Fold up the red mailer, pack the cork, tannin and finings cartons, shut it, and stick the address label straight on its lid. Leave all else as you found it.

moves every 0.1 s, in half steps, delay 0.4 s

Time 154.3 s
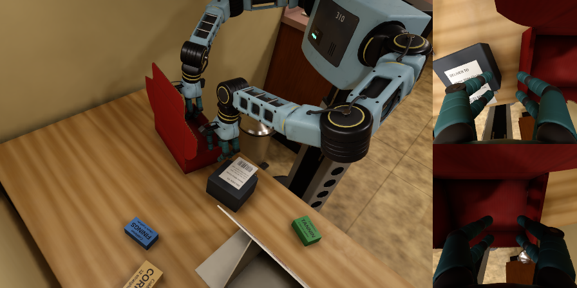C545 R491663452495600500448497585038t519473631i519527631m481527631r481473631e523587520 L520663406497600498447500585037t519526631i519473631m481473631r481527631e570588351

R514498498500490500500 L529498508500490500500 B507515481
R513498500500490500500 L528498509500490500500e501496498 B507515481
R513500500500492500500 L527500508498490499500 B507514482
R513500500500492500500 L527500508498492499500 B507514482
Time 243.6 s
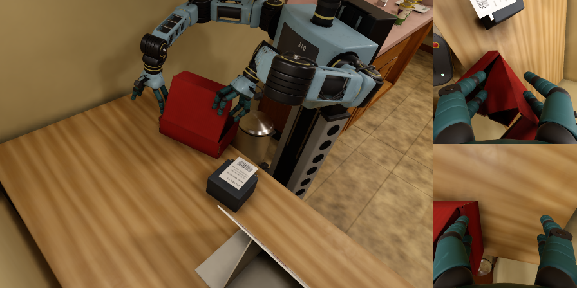C545 R456669469491600497412494546112t519434631i519566631m481567631r481433631e496603538 L524651439455584471421447470060t519538631i519462631m481461631r481541631e546581383

Rr500511505 L503508502496500502500
L503514505490498503500r500492499
Rr500512505 L507520508486498504500
Rr500512504 L505520509488500506500r500492499
R499514502 L505516507m500502500r500491500
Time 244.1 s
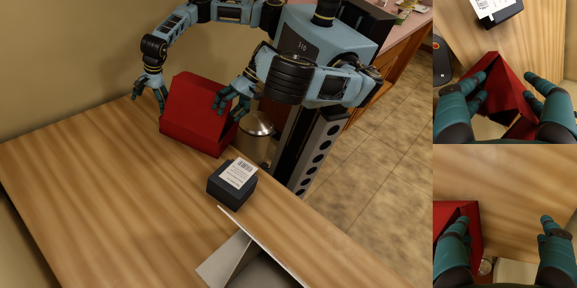C545 R456669469491600497412494546112t519434631i519566631m481567631r481433631e496603538 L524651439455584470421447470060t519538631i519462631m481461631r481540631e546581383

Rt500499500r500511503 Lr500488500
Rt500499500 Lr500486500
L500508503498502496500r500485500
Rr500510503 Lr500487500
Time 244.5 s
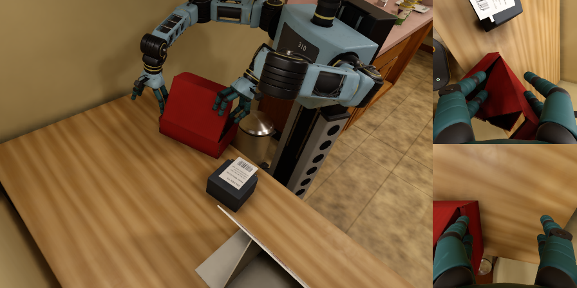C545 R456669469492600497412494546112t519434631i519566631m481567631r481434632e496603538 L525653440453581464423443472060t519538631i519462631m481462631r481542631e543582389

Lr500488499
hold
L502502501m500504500r500489499
L505506504501500498500
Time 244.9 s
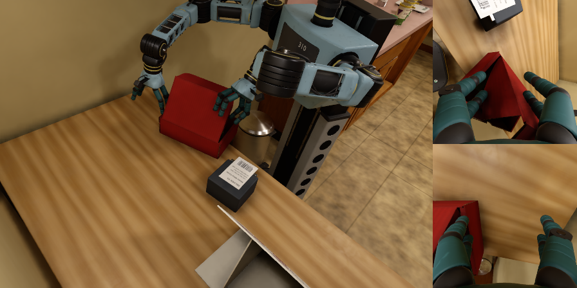C545 R456669469492600497412494546112t519434631i519566631m481567631r481434631e496603537 L525654441452580464423441473060t519538631i519462631m481461631r481540631e543582390

R502514501 L505510507502500497500
R503514500t500501500 L508512509504500495500
L508514509r500490500
L507510508502500497500m500504500
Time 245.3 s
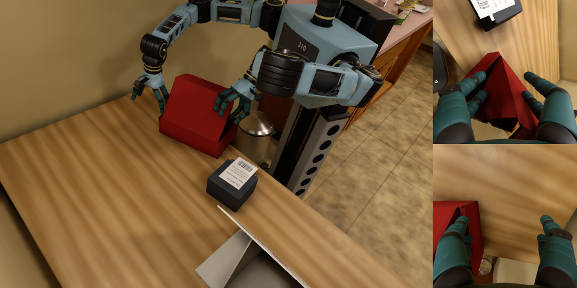C545 R456669469491600497412494546112t519434631i519566631m481567631r481434631e496603538 L525654441452580464423442474060t519538631i519462631m481461631r481538631e543582390

Rr500509503
hold
Rt500499500 Lr500492500
Rr500508503
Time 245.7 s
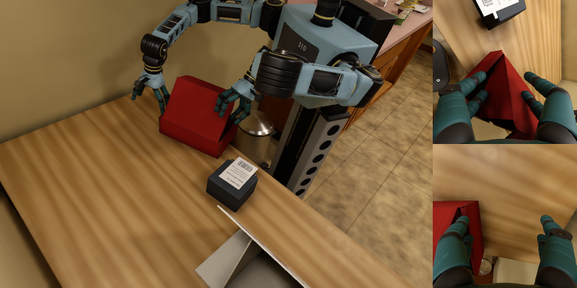C545 R456669469491600497412494546112t519434631i519566631m481567631r481435631e496603538 L526655442453581464422443473060t519538631i519462631m481462631r481537631e542583391

L501502498502500497500t500506500i500495500m500497500r500499500
Rr500507503 L506500499507504488500t500517500i500483500m500482500r500513501
L508500499513510474500t500520500i500479500m500474499r500522501
L511500499516514467500t500515500m500474498r500524500
L511500499516514464500m500482497r500519498
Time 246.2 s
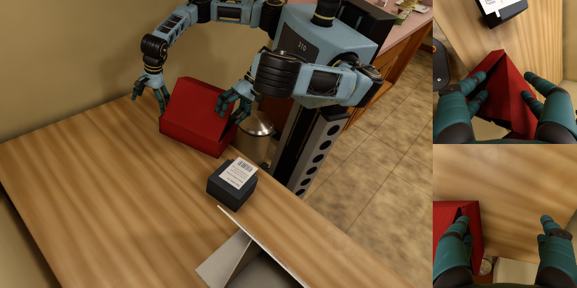C545 R456669469492600497412494546112t519434631i519566631m481567631r481435631e496603538 L526656442453581465422443473061t519538631i519461631m481462631r481536631e542584392

L513498500516512464500m500497499r500512497
Rr500507503 L510498500517510465500m500504501
L509498505522502469500m500506502r500502499
L508500509527494473500m500504501r500498500
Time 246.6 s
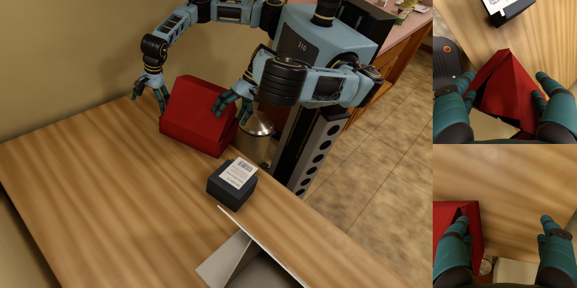C545 R456669469492600497412494546112t519434631i519566631m481567631r481435631e496603538 L528656443464589473414457474100t519559631i519442632m481437631r481559632e544585386

Rr500507502 L509502512528486474500r500495501
L509502512530484475500r500492502
L509502512530482475500r500489504
L507502511528484474500r500487504
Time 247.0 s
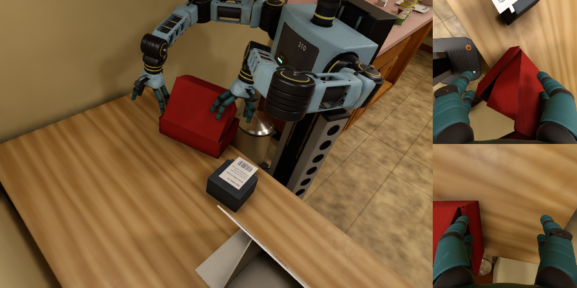C545 R456669469491600497412494546112t519434631i519566631m481567631r481435632e496603538 L530656443481597485406478474103t519560631i519440631m481438631r481570629e547587378

Rr500506503 L505498509529484472500r500485505
L503494510528482474500r500483505
L499492514523476477500r500483505
Rt500501500 L495494519515470481500r500482505
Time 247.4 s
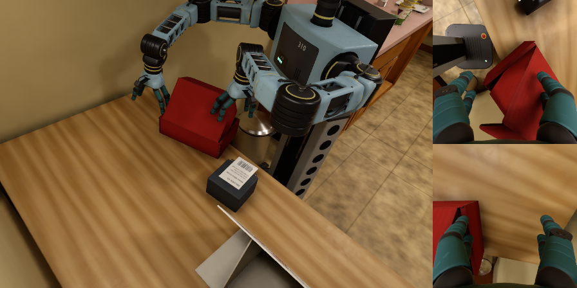C545 R456669469492600497412494546112t519434631i519566631m481567631r481434631e496603538 L531656446496600502407496462103t519560631i519440631m481440631r481570628e551592372

R502514501 L491496524507466485500r500483504
L487498526501462488500r500485503
Rr500509503 L483500528497462490500
Rt500499500 L482500529496460492500r500491502
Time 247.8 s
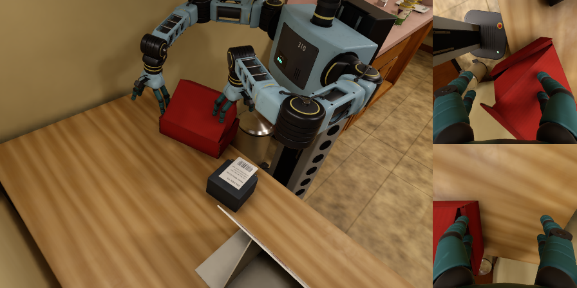C545 R456669469492600497411494546112t519434631i519566631m481567631r481434631e496603538 L531654448508598517413515453103t519560631i519440631m481440631r481565630e554597368

L482504529490462497500r500494502
L481508528484464500500r500496501
Rr500509503 L479510527480464502500r500498501
L477510525482466504500r500499500
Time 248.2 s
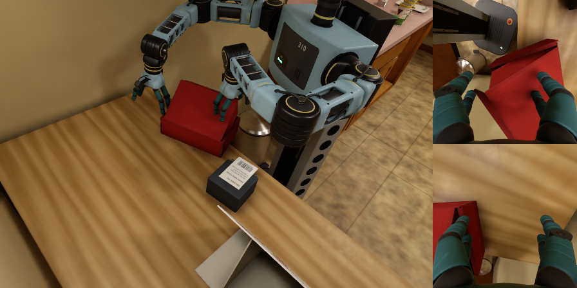C545 R456669469491600497411494546112t519435631i519566631m481567631r481433631e496603538 L529654452510597520427521435103t519560631i519440631m481440631r481555632e552597370

L485508519488476503500r500501500
Rr500510503 Lr500502500
Lr500502500
Lr500502500
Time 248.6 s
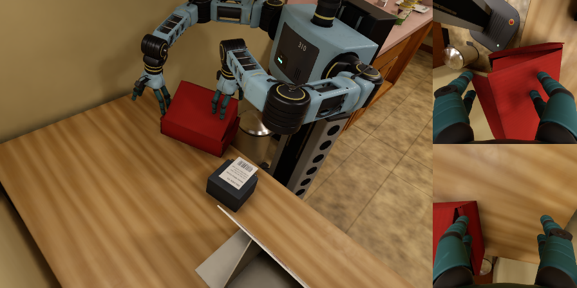C545 R456669469491600497412494546112t519434631i519566631m481567631r481433631e496603538 L525654457507599513444515418103t519560631i519440631m481440631r481554633e547595377

Lr500502499
Rt500501500r500511504 L500502500500500500500t500494500i500505500m500505500r500502499
L498504503497492500500t500488500i500502500m500512500r500502499
Rr500511505 L495508506497484500500t500489500i500499500
L495510503492486504500t500501500i500501500m500503500r500499500
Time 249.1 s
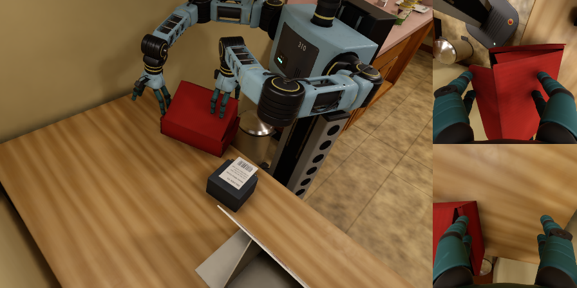C545 R456669469491600497412494546112t519434631i519566631m481567631r481433630e496603538 L524655458505599509451511414104t519560631i519440631m481440631r481557632e545594381

Rr500512505 L497512500487492507500t500495501i500511502m500505501r500490502
L498512499483498509500i500511502
Rt500499500 L498512496483498509500t500493501i500510501m500506501r500490501e491478528
L498510496483498509500t500494500i500507500m500506501e491482528
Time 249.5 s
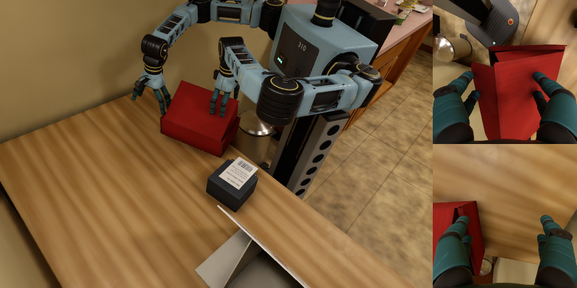C545 R456669469491600497412494546112t519434631i519566631m481567631r481433631e496603538 L523656459504600508456509411096t519553631i519441631m481448631r481559631e544594382

L498510493484500508500t500495500m500506500e493486522
Rr500512504 L498508493484500508500t500495500i500505500m500507500r500495500
L498508493485500506500t500495500i500506500m500507500r500494500
L498508493487500507500t500495500i500507500m500507500r500494500
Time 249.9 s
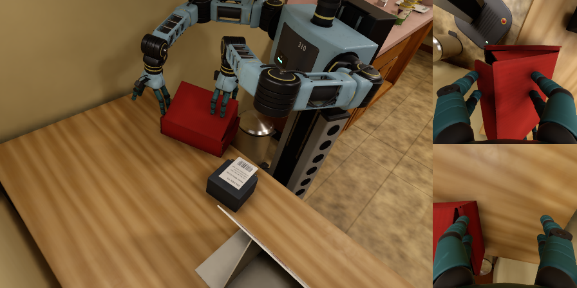C545 R456669469491600497412494546112t519434631i519566631m481567631r481433631e496603538 L523658458499600498457498410083t519549632i519450633m481451632r481552632e543592386

L496506492488500506500t500495500m500507500r500493500
Rr500513504 L496506492488500506500t500494499i500506499m500507499r500493499
L496506492488500506500t500494499i500507499m500508499r500493499
Lt500494500i500508499m500509499r500493499
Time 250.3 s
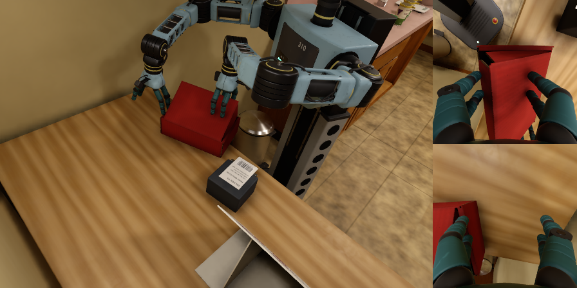C545 R456669469491600497412494546112t519434631i519566631m481567631r481433631e496603537 L522659457495599489458487410073t519544631i519455632m481456632r481546632e541589390

Lt500494500i500508499m500509499r500493499
Lm500507500
hold
Li500504500
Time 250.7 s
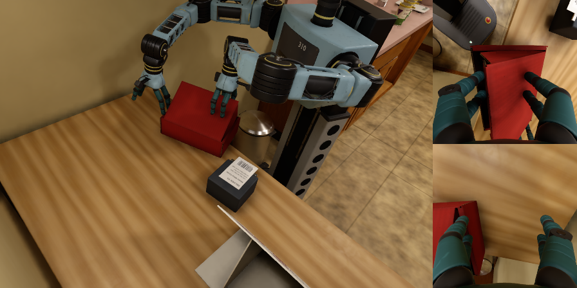C545 R456669469491600497412494546112t519434631i519566631m481567631r481434631e496603537 L522660456491598482458480412062t519538631i519460631m481461631r481540632e541588393

Lt500497500i500502500m500503500r500497500
Lt500499500i500499500m500501500r500499500
Lt500500501i500498500m500499500r500502500
R499514504504504508500r500513504 L499502494500502500500i500497500m500498500r500503500
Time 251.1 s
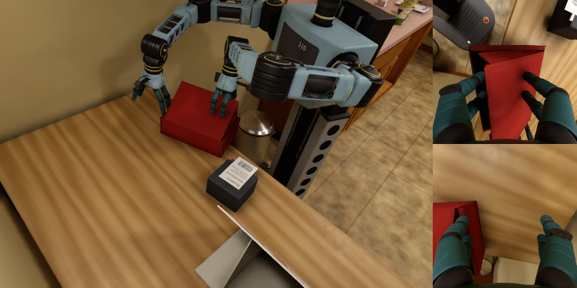C545 R456669469492600497412494546112t519434631i519566631m481567631r481434631e496603537 L521660455491598480458478412057t519536631i519464631m481464631r481538631e541588394

R501514506504508508500 L499502489500506500500t500501500
R501514508504512508500 L496502479500512500500i500499500
R503514510502516507500 L494502469500516500500m500501500
R504514514503520505500r500514504 L491502460500520500500t500503500i500501500m500499500r500501500
R506514515505524507500 L489502456500524500500t500503500i500501500
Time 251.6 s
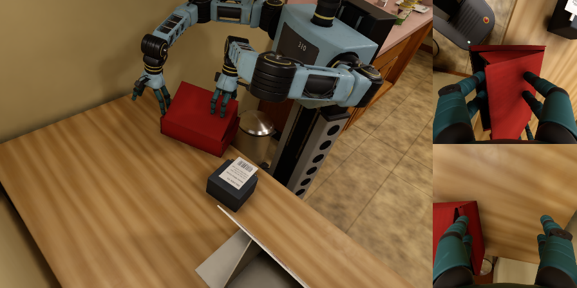C545 R456669469491600497412494547112t519434631i519566631m481567631r481434631e496603537 L522660456491598481458478412060t519537631i519461631m481462631r481539631e541587394

R508512516505528507500 L486502453500526500500m500499500
R508512516505530507500 L484500452500528500500m500499500
R508512516505530507500 L482500452500528500500
R508512516505528507500r500514505 L480500454498528499500
